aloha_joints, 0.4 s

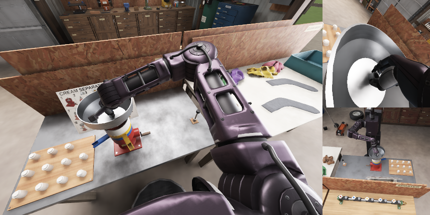R joints 102 15 -105 110 59 -62 77, 467 100 291, 0 0 -100, 86 50 0, 13, tips 13 28 104, 20 54 105, 5 54 105, -8 36 47, -18 35 43. Torso joints 696. Base. Head -18 50. Camera 125 -25 683, 61 -20 -77, -31 -95 0
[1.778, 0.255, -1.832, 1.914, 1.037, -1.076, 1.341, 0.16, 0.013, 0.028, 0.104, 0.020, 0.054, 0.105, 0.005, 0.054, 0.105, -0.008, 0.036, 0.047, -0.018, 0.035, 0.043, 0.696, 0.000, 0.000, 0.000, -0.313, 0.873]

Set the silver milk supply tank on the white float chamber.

[1.776, 0.235, -1.856, 1.950, 0.959, -1.124, 1.391, 0.00, 0.016, 0.049, 0.095, 0.018, 0.043, 0.101, 0.005, 0.042, 0.099, -0.008, 0.037, 0.047, -0.018, 0.035, 0.043, 0.696, 0.000, 0.000, 0.000, -0.313, 0.873]
